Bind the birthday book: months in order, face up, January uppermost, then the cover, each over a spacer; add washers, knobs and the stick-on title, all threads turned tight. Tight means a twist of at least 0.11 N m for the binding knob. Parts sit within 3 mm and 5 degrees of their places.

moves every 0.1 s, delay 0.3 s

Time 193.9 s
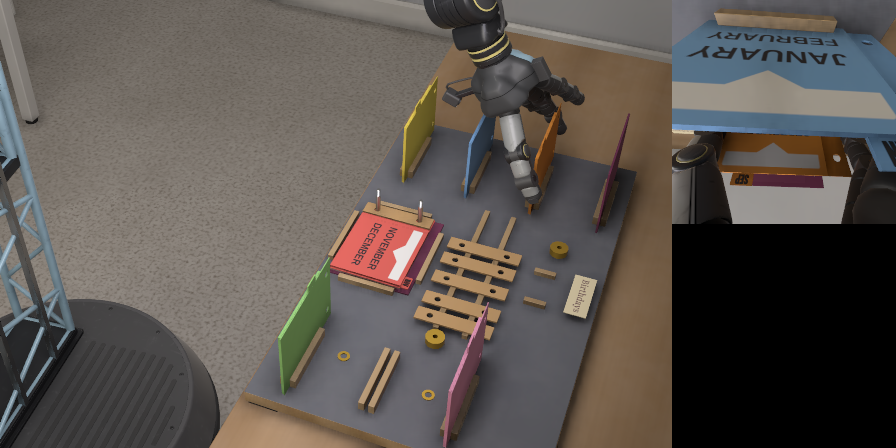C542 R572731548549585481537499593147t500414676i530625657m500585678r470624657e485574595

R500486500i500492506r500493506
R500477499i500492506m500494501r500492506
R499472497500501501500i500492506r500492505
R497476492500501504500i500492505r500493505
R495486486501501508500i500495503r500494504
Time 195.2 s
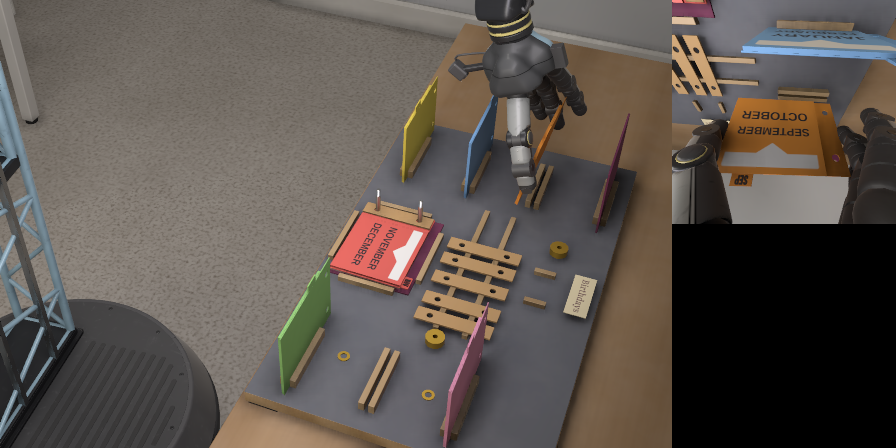C542 R568719538531593481539506592146t500413676i530605671m500583678r470606671e491553560

R489500467503503520500
R489501466504504521500
R488501466503504520500
R487501466503504520500
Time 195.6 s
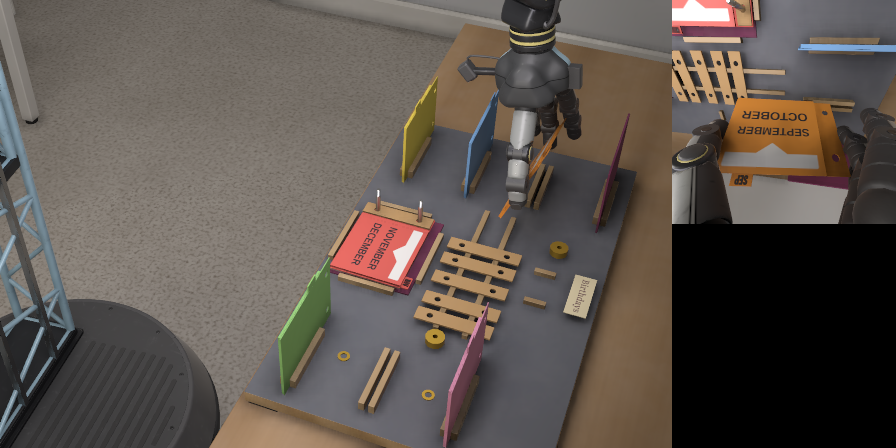C542 R564719527508598483540513591146t500413676i530605671m500583678r470606671e493555536

R486501469504503520500
R483502472505504520500
R480503476506503520500
R476504482507503519500
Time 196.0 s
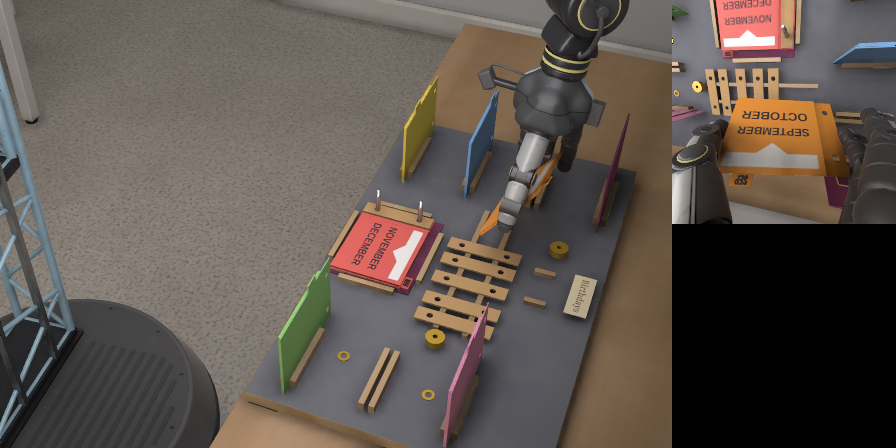C542 R560719515484598486540519590146t500413676i530605671m500583678r470606671e493567520

R472505489509503518500
R468506496511503517500
R463507503512503516500
R459508510514503515500
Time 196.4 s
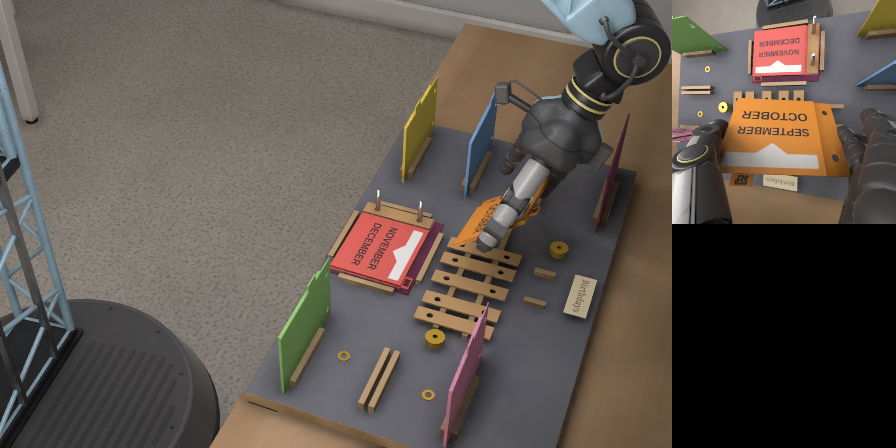C542 R551719503455589496538523590146t500413676i530605671m500583678r470606671e492585512

R457508515515502514500
R455508517516502514500
R457508517515503513500
R461511515514503512500
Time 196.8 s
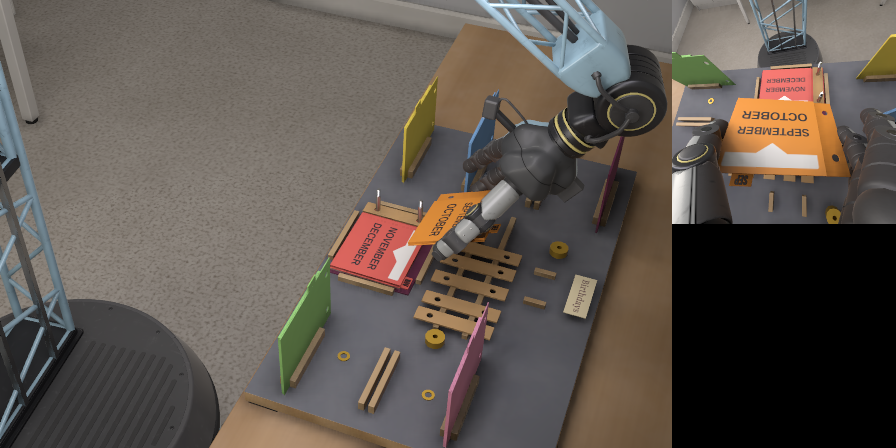C542 R536721504437576512537516592146t500413676i530605671m500583678r470606671e489597506

R469513513511502510500
R479517508507501506500
R490515504503501503500
R497510501
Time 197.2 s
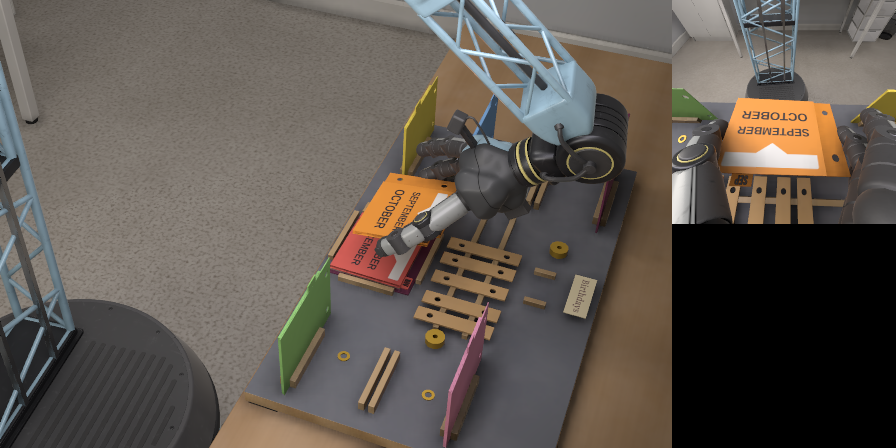C542 R519724511425560528538503593146t500413676i530605671m500583678r470606671e486603500

hold
hold
hold
R499504500501500500500
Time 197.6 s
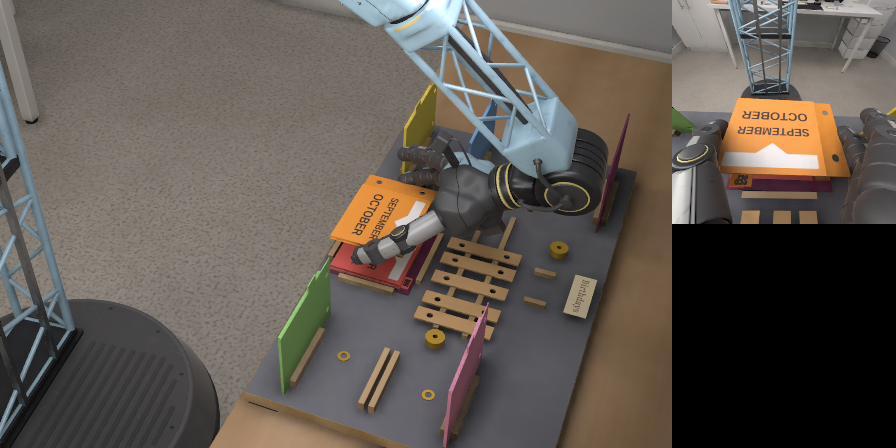C542 R513730513422554533539500592146t500413676i530605671m500583678r470606671e484612500

R499508499502500500500
R498511500
R499510500500501498500
R499506500498500495500
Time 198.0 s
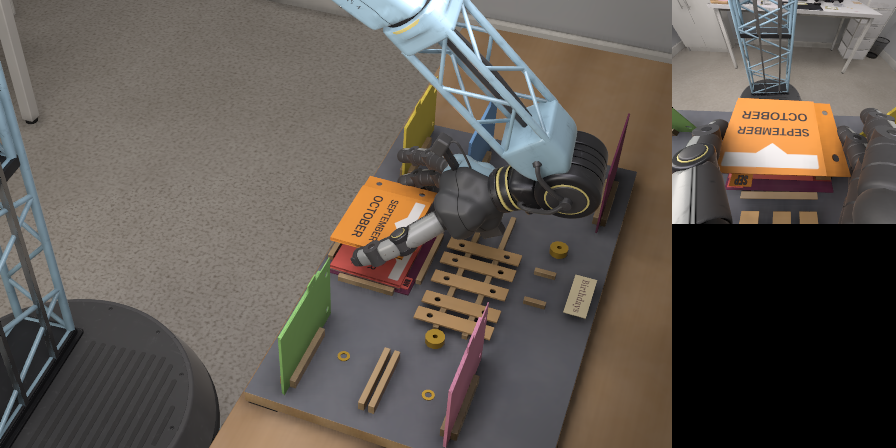C542 R513730513422554533539499592146t500413676i530605671m500583678r470606671e484613500

R499503500496500491500
R499502500495500488500t500505502m500495501
R499502500494500486500
R499502500494500486500
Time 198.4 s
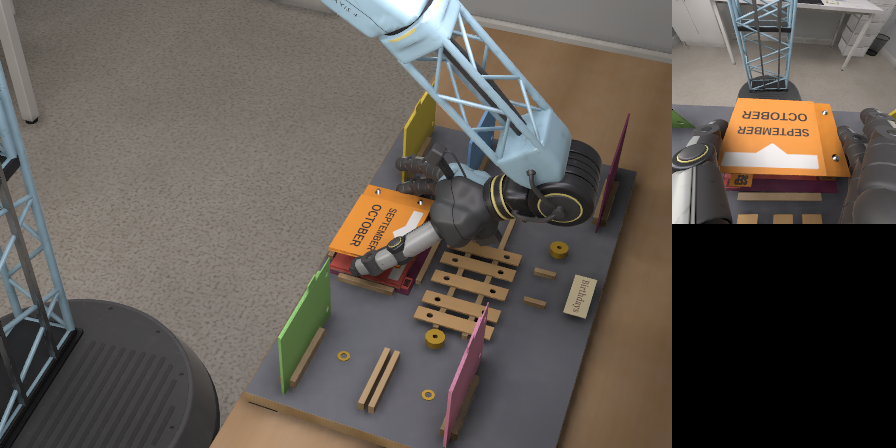C542 R513734513424555534539498592146t500413676i530605671m500583678r470606671e483614499

R498502500493500486500
R498502501494500485500
R498501500494500485500
R498502500494500486500
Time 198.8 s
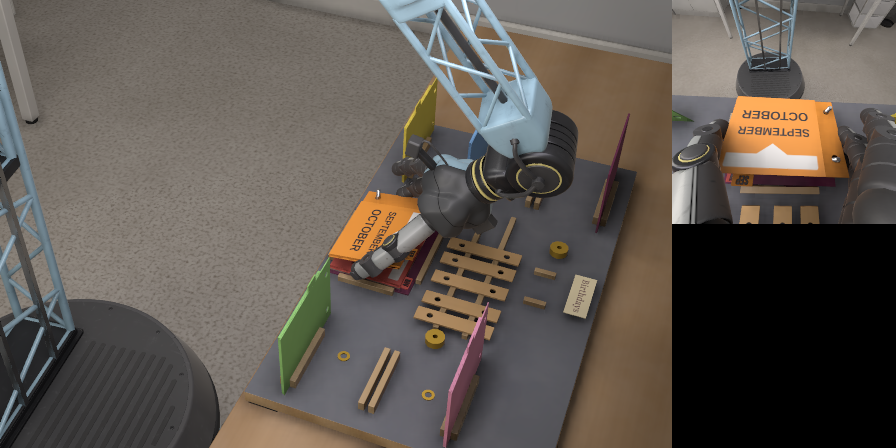C542 R512736513436572528539498592146t500414676i530605671m500583678r470606671e485597494

R498502501494500487500
R498502501496500489500
R499501501497500492500t500503501m500496502
R499502500498500495500t500501500m500499500
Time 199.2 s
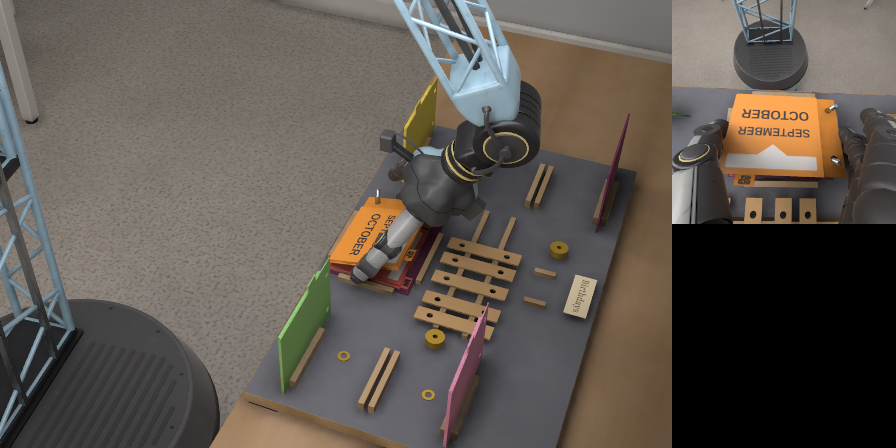C542 R512737513452585521538499592146t500414676i530605671m500583678r470606671e485581492

Rt500499500m500501500
R500502500
Rt500499500m500501500
Rm500501500
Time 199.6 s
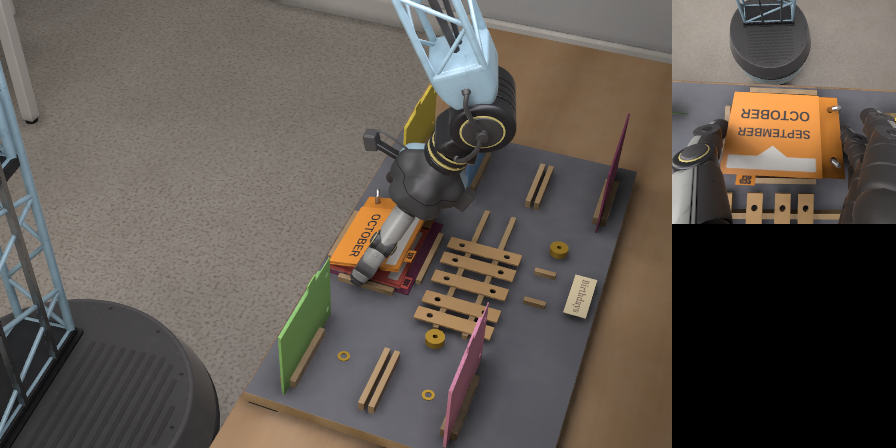C542 R512738513460590518538498592147t500414676i530605671m500584678r470606671e485574492

Rt500497501m500502500
hold
R501495499
R504486498
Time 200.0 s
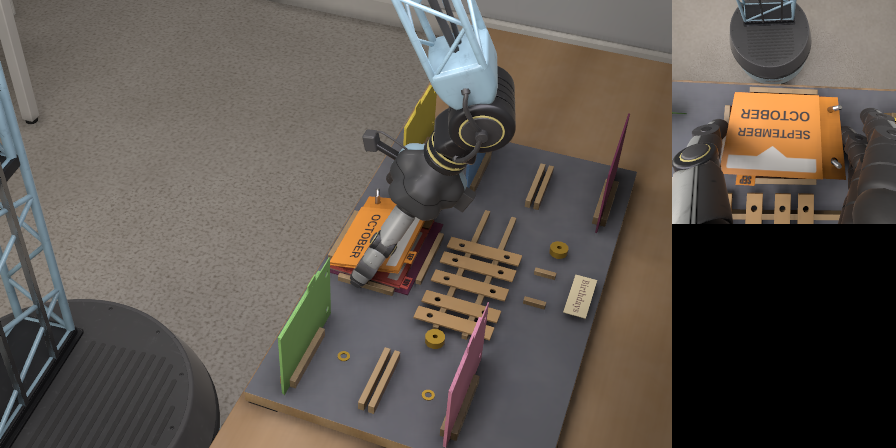C542 R512738513461590518538499592150t500412676i530605671m500586677r470606671e485574493

R508476497500503500500i500502499m500501500r500502499
R511468497498507499500i500511493m500502501r500510493
R514466497497511499500t500501499i500519486m500495501r500519486
R515469497496515498500t500505499m500490501
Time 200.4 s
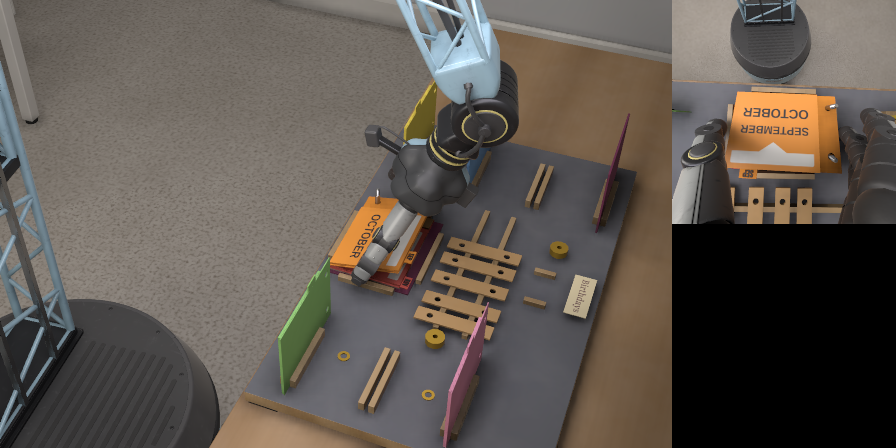C542 R513736513461590518538499592152t500409677i530605671m500587677r470606671e485572492

R514475497495518498500t500508499m500488500
R514479497494520498500t500509499m500490499
R514481498494520498500t500508499m500490499
R514482499495519498500t500507500m500490500
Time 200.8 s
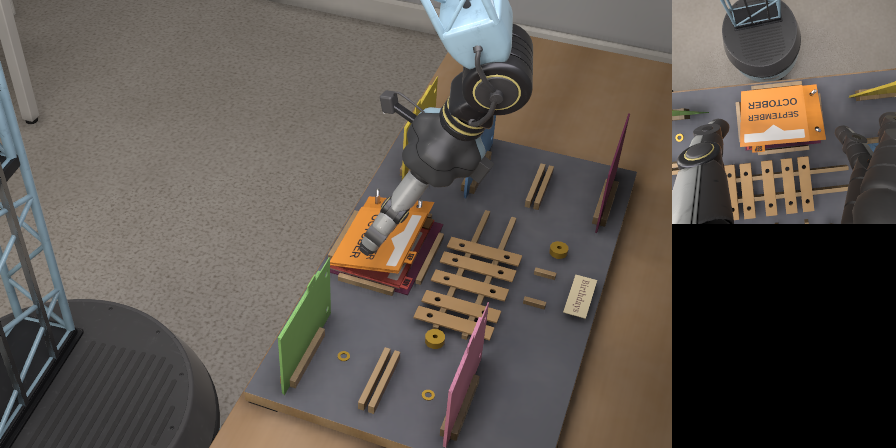C542 R519722512466592520554502584144t500413677i530623658m500580679r470624658e483560492

R514484498495518498500t500507500m500490500
R513486498494519498500t500508500m500489500
R513489499494519498500t500509499m500489500
R513492499494519498500t500509499m500495500
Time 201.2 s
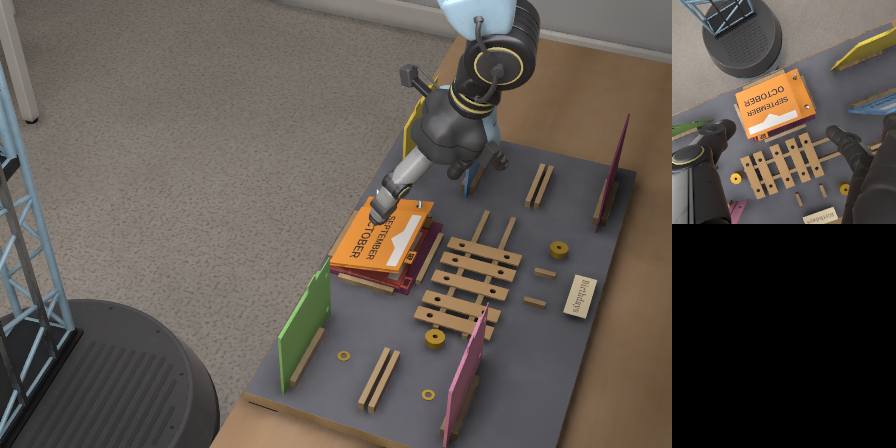C542 R525715511475595520575506566121t500423676i530624657m500567678r470625657e482551495

R514496498494518497500t500509499m500495500
R514499498494519497500t500509500m500496500
R513503498494519498500t500509500m500496500
R514505498494519498500t500498500m500498500
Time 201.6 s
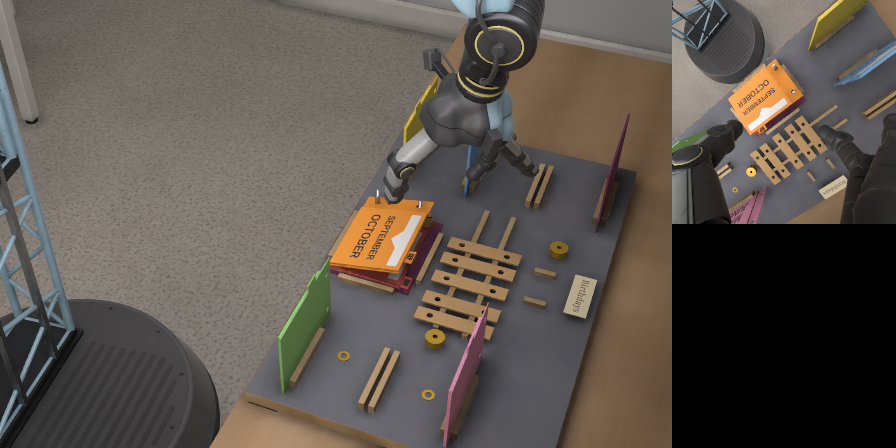C542 R530711510482597518590508543101t500433676i530624657m500557678r470625657e482545499

R514509499494518497500t500500501i500496503m500494500r500498502
R514512499494519497500t500499500i500501500m500499500r500500499
R513515499494519497500t500505500
R514516499494519497500t500506500r500501499
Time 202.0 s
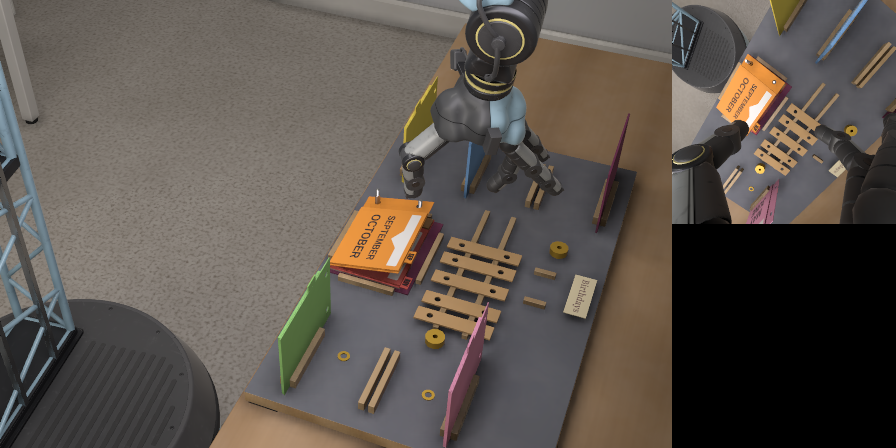C542 R536712509490598514598508516091t500438676i530624657m500553678r470625657e484544505

R514517499494519497500t500506500
R514517500494519497500t500501500i500499501m500498500
R513519500494517498500t500502500i500494505m500496500r500500499
R511522499495515498500t500502500i500499500m500501500r500503497
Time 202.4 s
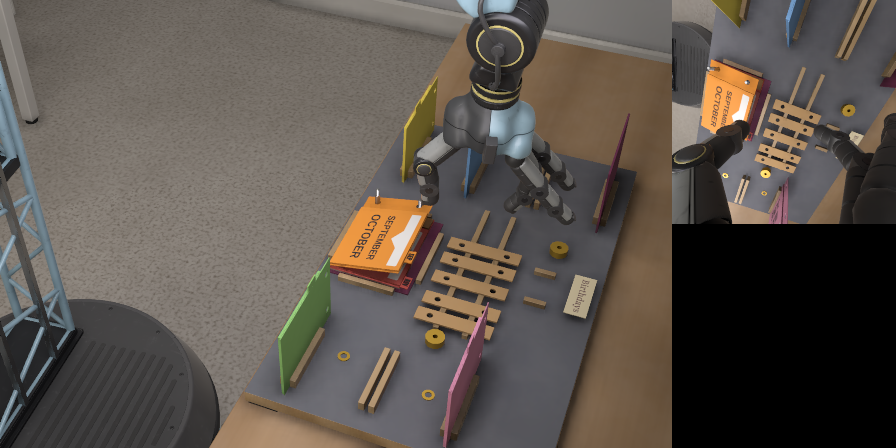C542 R542718508496600508599505489087t500442676i530625656m500552678r470621660e487548513

R508524499496511498500i500501499r500505496
R505523499r500505496
R502516500499502499500r500504496
R499508500r500501499
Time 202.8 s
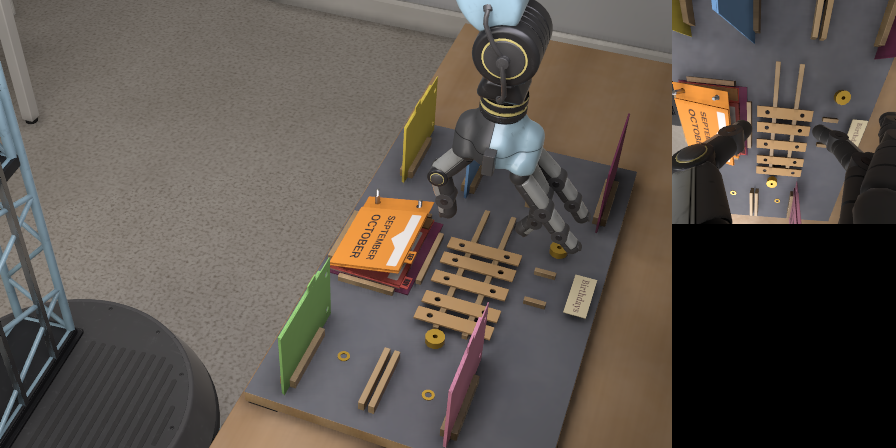C542 R546725508499600502595501467083t500444676i530621659m500550678r470619662e491556523

R500501500r500502498
hold
hold
R497492501
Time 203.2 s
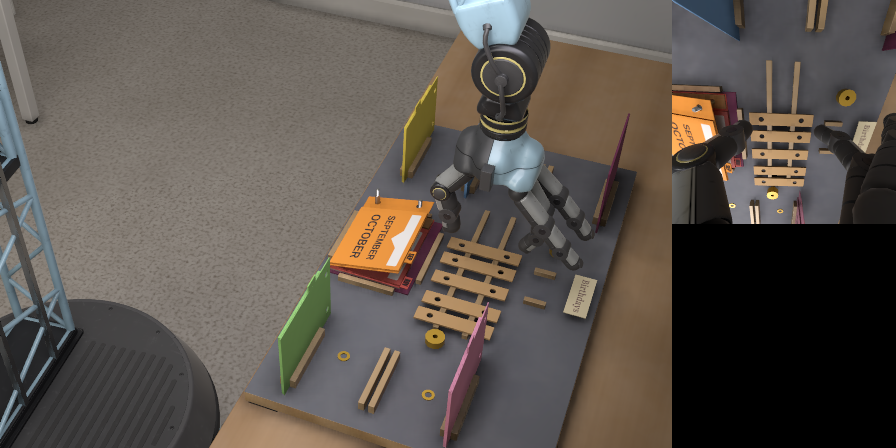C542 R548732508501600500592499462084t500445676i530625657m500552678r470622659e493562525

R492484502
R479480504499500497500
R465484505499500495500
R453486505499500493500
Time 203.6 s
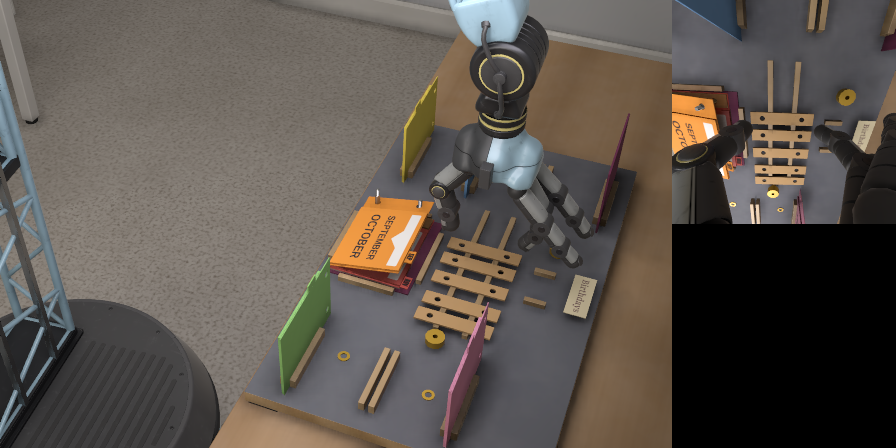C542 R547732508501600500593499462084t500445676i530625657m500552678r470623659e493561525

R447488503498500492500
R445489504498501492500
R446490505499501493500
R453491504499500494500
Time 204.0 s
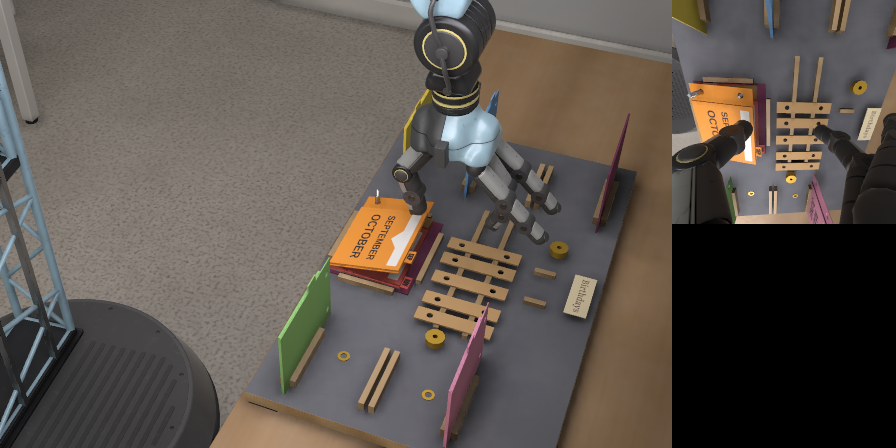C542 R535724510508600498592492462084t500445676i530625657m500552678r470623659e489547523

R461495503499500494500
R475506502
R487517501500500498500
R497521499
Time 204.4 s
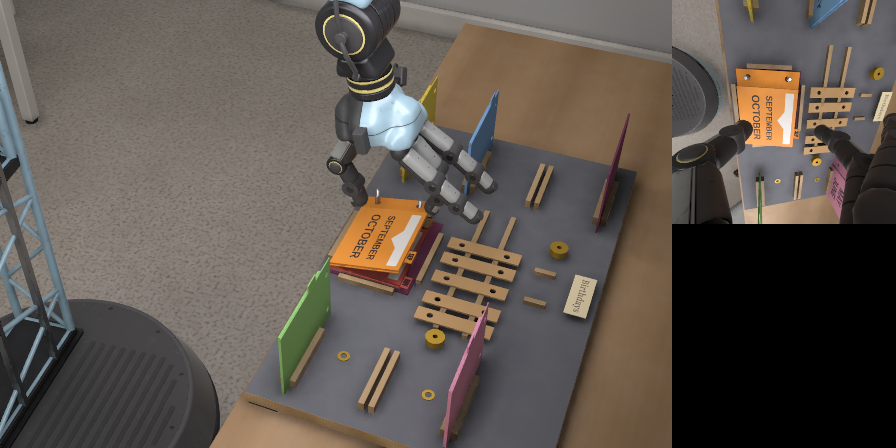C542 R513719511520598495590480462084t500445676i530624657m500552678r470623659e484537514

R501519499
R502511500
hold
hold
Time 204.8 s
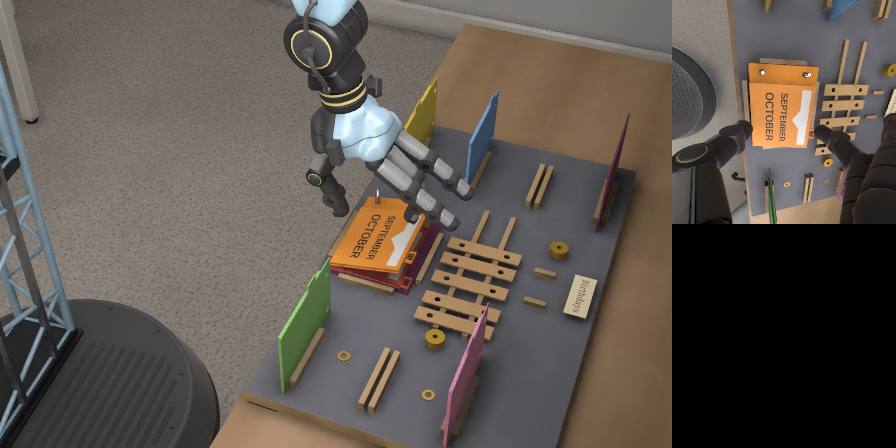C542 R508726511523597495590477462084t500445676i530624657m500552678r470623659e484542509

hold
R502507499500501500500
R503513499
R503514499
R503510499
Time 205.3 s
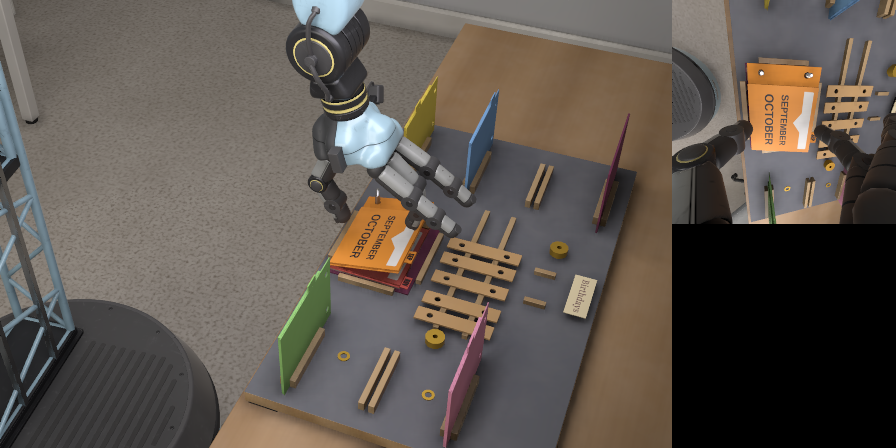C542 R508727511523597495590477462084t500445676i530624657m500552678r470623659e485544509

hold
hold
hold
Rt500503500m500496500r500502498
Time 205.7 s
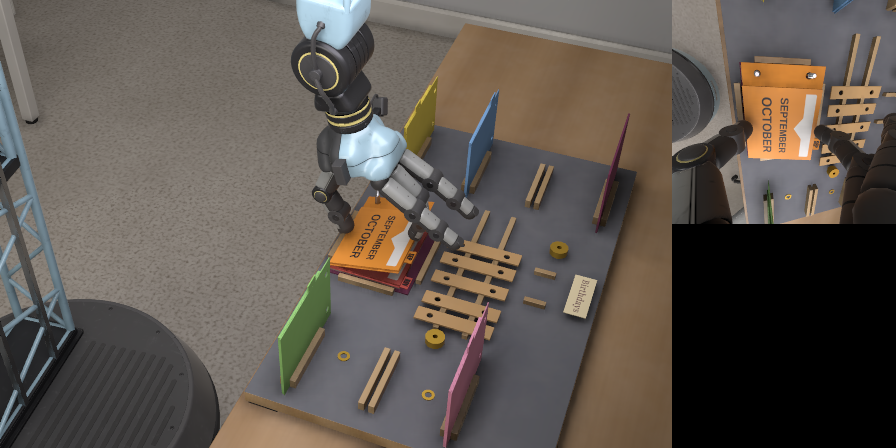C542 R509733511523597495589477461084t500445676i530624657m500552678r470623659e486549509

Rt500505500m500495500
Rm500495500
Rt500505499m500495497
Rt500505497m500495495
Rt500501500m500498500
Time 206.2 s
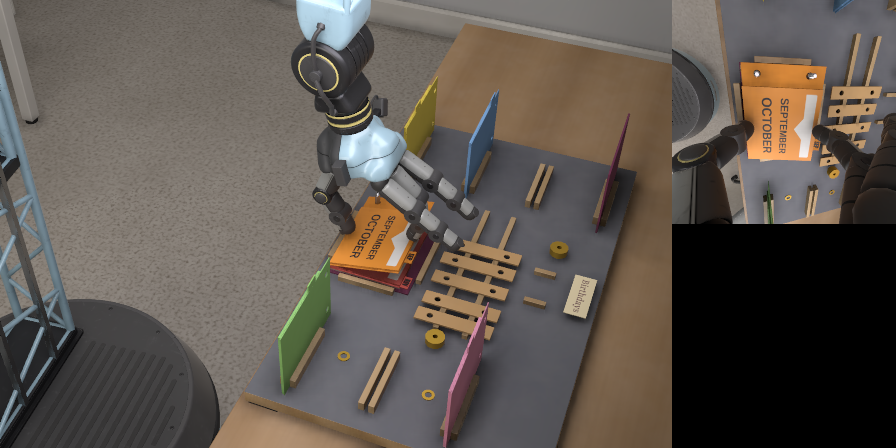C542 R509733511523597495589477461079t500447676i530624657m500550678r470622659e487550509

Rt500503500i500497503m500492501r500501499
R500500500t500504501i500493506m500491502r500497502
Rt500506500i500493506m500490497r500495504
Ri500492506m500491497r500496503
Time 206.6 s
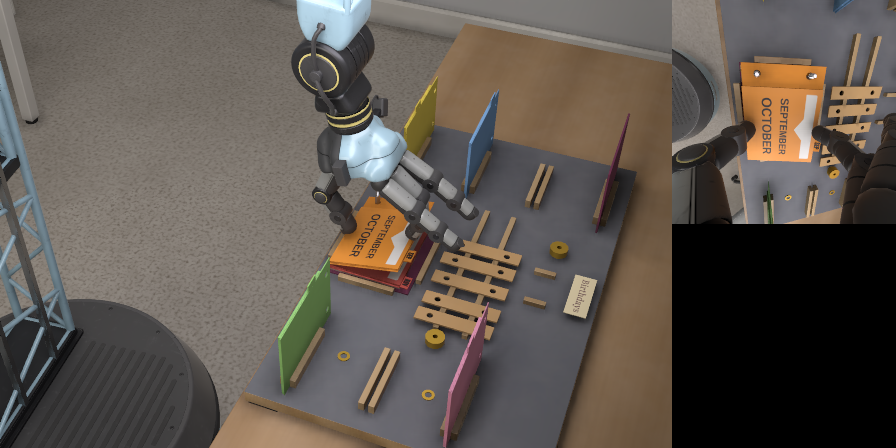C542 R509733511523597495589477461076t500449675i530624657m500548676r470622659e487550509

Ri500492506r500499501
Ri500492505
Ri500493504r500501499
Ri500495503
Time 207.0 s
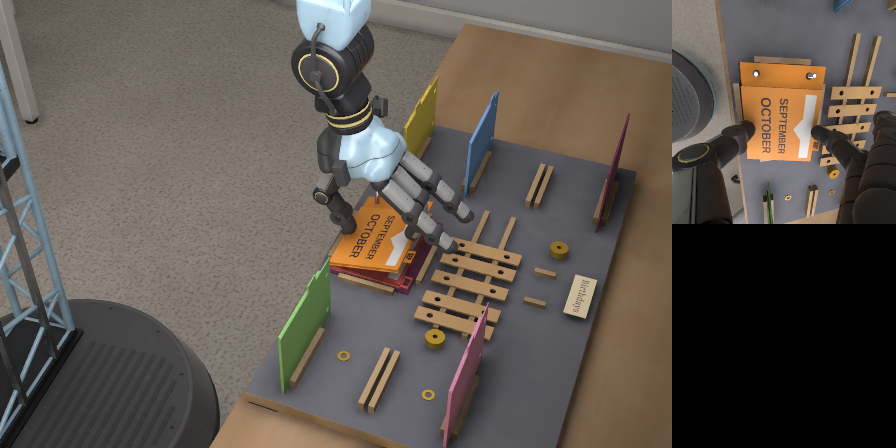C542 R509733511523597495589477461075t500449676i530616664m500547676r470613667e487550509

R501499500501500502500i500496502
R502497499501500504500r500498501
R502496499501500506500r500497502
R502496500501500507500r500496502
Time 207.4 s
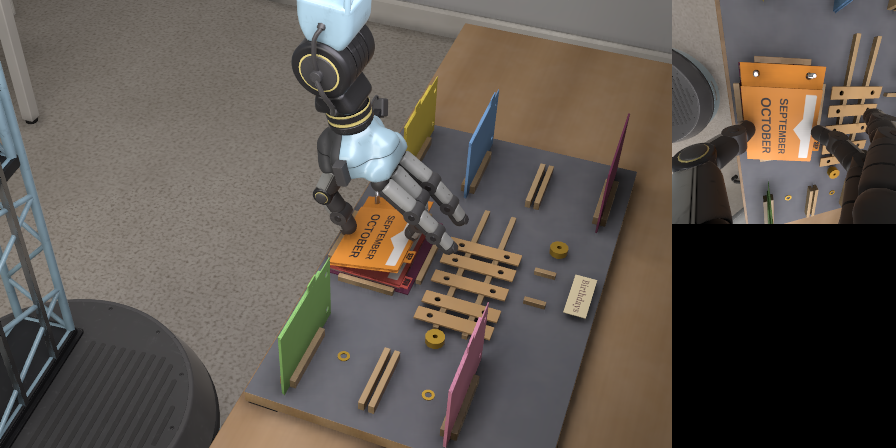C542 R509733511522597495589478461075t500449676i530608669m500547676r470613666e487550509

R502496500501500507500r500496502
R502496500501500507500r500496502
R502496499502500507500
R503496500502500507500
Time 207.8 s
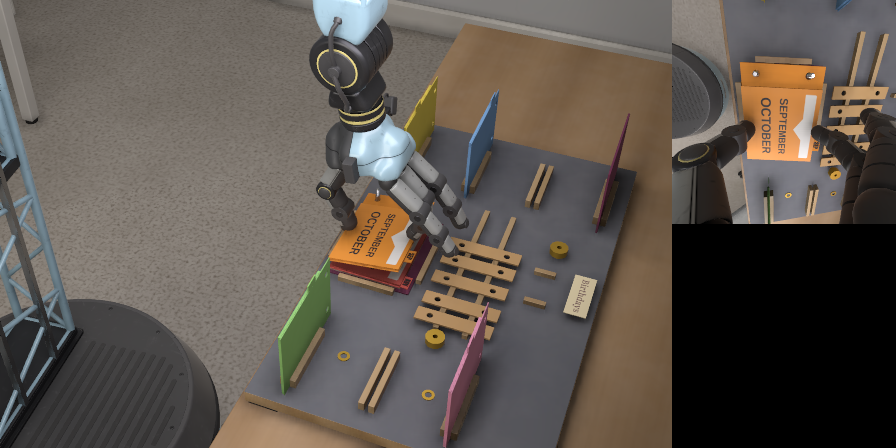C542 R510732511515599497591485461075t500449676i530605671m500547676r470610668e487548512

R502496499501500506500
R502497499500500505500
R501498500
hold
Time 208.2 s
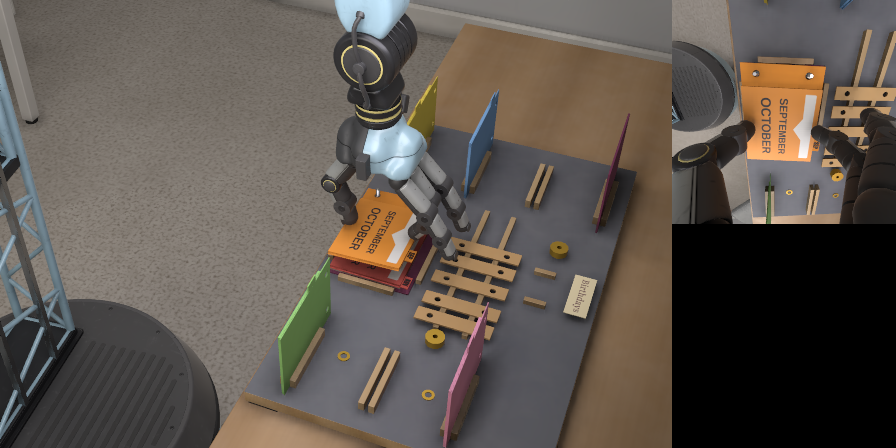C542 R511730511505600499592495461075t500449676i530605671m500547676r470607670e488547516

hold
hold
R500500499501499501500
R500502499501499502500
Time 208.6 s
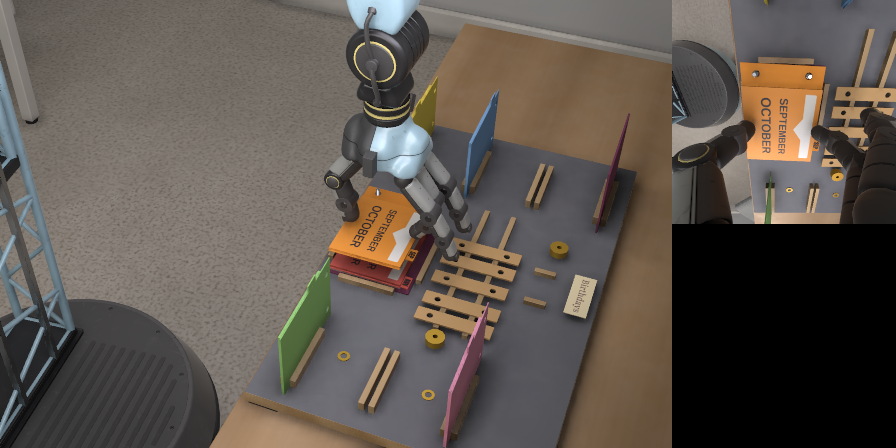C542 R511729511501600499592499461075t500449676i530605671m500547676r470607670e488547519

R500504499
R500505500
R500507500
R500510499
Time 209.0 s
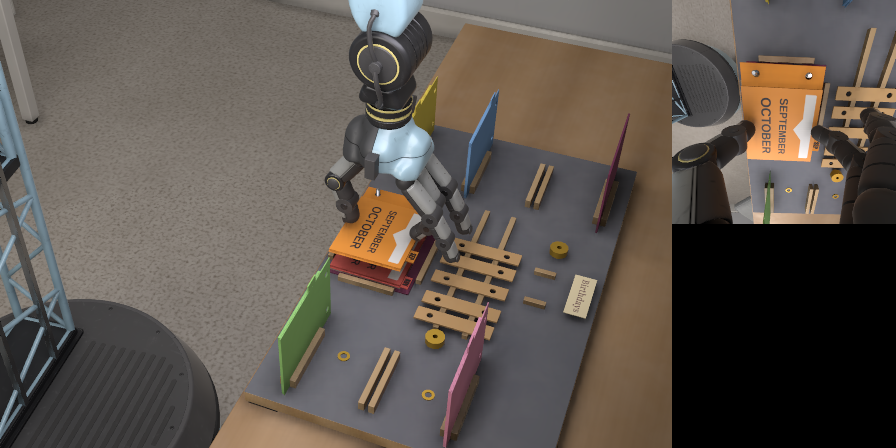C542 R511730510500600500592500462075t500449676i530605671m500547676r470607670e488547518

R500513500
R500513500t500505500m500493499r500499501
R499510500t500502500m500498500r500499500
R499505500t500499500m500500501r500500499
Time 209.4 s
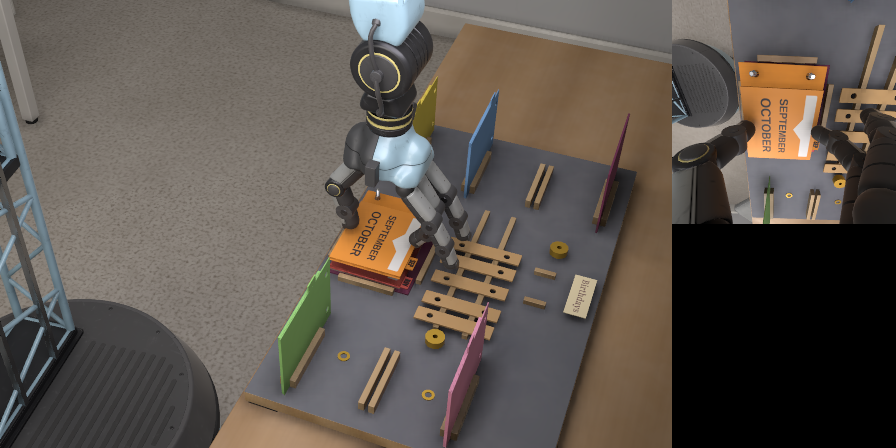C542 R511733510499600500592501462075t500449676i530605671m500547676r470607670e489550518

Rm500501502r500501499
Rt500498500m500502502
Rt500498500m500502501
Rt500496500m500504501
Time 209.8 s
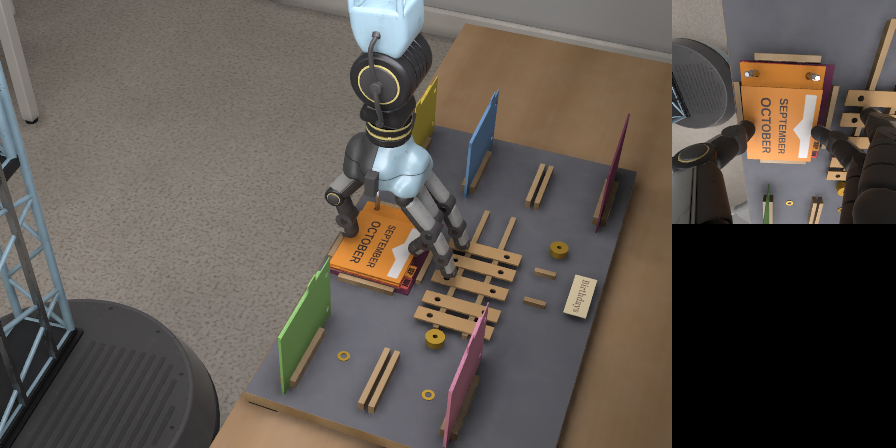C542 R511737510499600500592501462076t500448676i530605671m500547676r470606670e490554518

Rt500495500i500506496m500507500r500506497
Rt500497500i500511493m500505500r500511493
R500496500t500499500i500512492m500502500r500511492
R500489500i500510494r500510492
R504483499t500502500i500510493m500498500r500508493
R511481499t500504500i500502499m500495500r500501499
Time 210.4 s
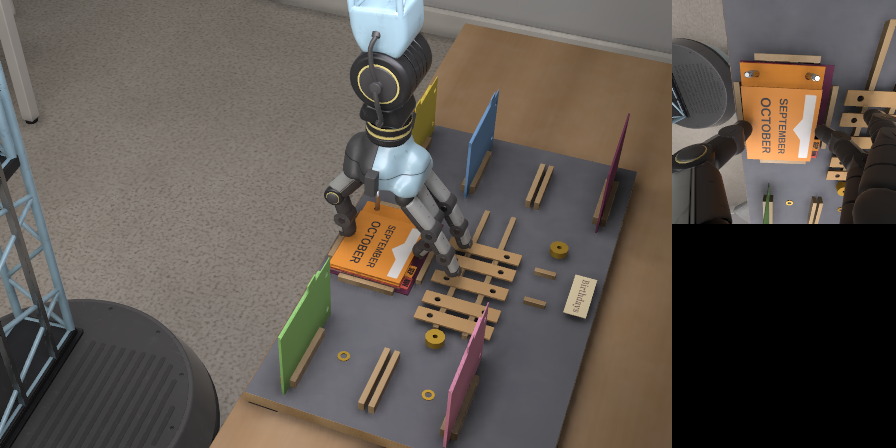C542 R511737510499600500592500462087t500444676i530610667m500554678r470613666e490554518

R523484498t500501500i500503497m500499500r500503498
R535489497
R543494497500499500500m500501500
R548495497i500504496
